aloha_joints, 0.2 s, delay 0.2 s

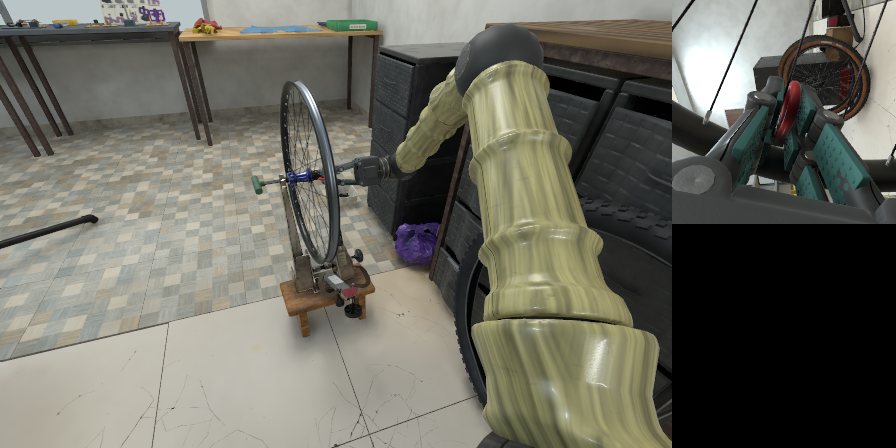R joints 127 35 -12 77 -112 95 154, 810 -466 620, 28 96 -2, -35 8 -93, 12. Torso joints 175. Base. Head -33 36. Camera 124 -49 1040, 68 -44 -59, -54 -84 0
[2.220, 0.611, -0.215, 1.352, -1.949, 1.665, 2.691, 0.11, 0.175, 0.000, 0.000, 0.000, -0.574, 0.626]

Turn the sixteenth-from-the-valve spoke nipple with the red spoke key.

[2.236, 0.567, -0.256, 1.334, -2.015, 1.648, 2.710, 0.06, 0.177, 0.000, 0.000, 0.001, -0.572, 0.627]
